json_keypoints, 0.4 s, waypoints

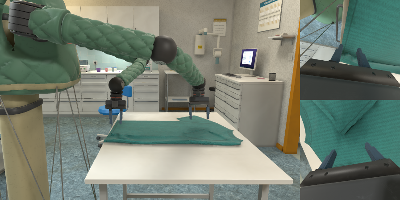R 852 102 861, 0 -31 -95, -100 0 0, 89. L 373 21 857, 0 -31 -95, 100 0 0, 43. Base. Camera 561 -1174 1228, 0 98 -20, 100 0 0
{"right": {"points": [851.5, 139.1, 975.6, 906.0, 101.9, 861.5, 797.0, 102.4, 861.4]}, "left": {"points": [373.5, 57.8, 971.5, 404.3, 20.8, 857.2, 341.8, 21.0, 857.4]}, "base": [0.0, 0.0, 0.000]}

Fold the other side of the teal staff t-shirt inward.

{"right": {"points": [819.3, 126.5, 981.6, 871.6, 92.8, 866.6, 767.6, 93.2, 866.2]}, "left": {"points": [394.7, 88.8, 976.9, 425.7, 54.6, 861.8, 363.2, 54.8, 861.9]}}
